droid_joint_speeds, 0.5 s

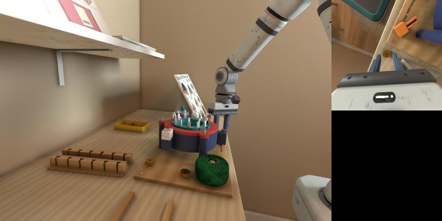R joints 38 18 121 0 42 15, 401 -265 823, 0 0 -100, 80 60 0, 33. Torso joints 359. Base. Camera 362 482 1060, 36 -91 -22, -93 -37 3

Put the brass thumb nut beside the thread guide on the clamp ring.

[0.00, 0.09, 0.04, 0.00, -0.13, 0.00, 0.70, 0.000, 0.000, 0.000, 0.000]
